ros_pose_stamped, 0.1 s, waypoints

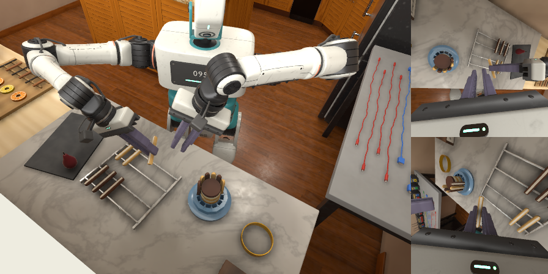R 407 -103 1017, -6 57 -82, -12 -82 -56, 14. L 432 -6 1104, 0 -37 -93, 0 -93 37, 17. Base. Camera 812 98 1618, -63 -6 -77, -15 99 5
right_pose: {position: {x: 0.4070, y: -0.1034, z: 1.0168}, orientation: {x: -0.953, y: 0.049, z: 0.047, w: 0.297}}
right_gripper: {position: 0.0137}
left_pose: {position: {x: 0.4322, y: -0.0063, z: 1.1039}, orientation: {x: 0.982, y: -0.001, z: 0.002, w: 0.189}}
left_gripper: {position: 0.0167}
base: {forward: 0.0000, left: 0.0000, turn_left: 0.000}

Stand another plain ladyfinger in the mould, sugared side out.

right_pose: {position: {x: 0.4136, y: -0.0871, z: 1.0315}, orientation: {x: -0.835, y: 0.407, z: 0.174, w: 0.327}}
right_gripper: {position: 0.0100}
left_pose: {position: {x: 0.4214, y: -0.0284, z: 1.1147}, orientation: {x: 0.971, y: -0.001, z: 0.000, w: 0.239}}
base: {forward: 0.0005, left: -0.0001, turn_left: 0.000}
